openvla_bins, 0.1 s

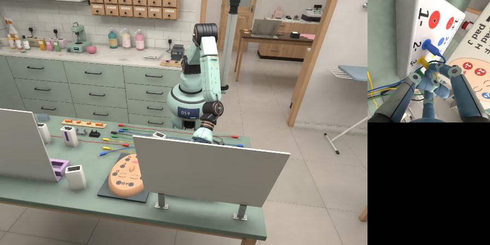R 50 167 979, -33 91 -26, -23 -34 -91, 14, tips 0 29 102, 7 4 144, -8 4 145. Base. Camera 755, 4 -84 -54

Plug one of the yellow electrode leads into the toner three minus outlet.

128 128 128 128 128 128 0 128 128 128 128 128 128 128 128 128 128 128 128
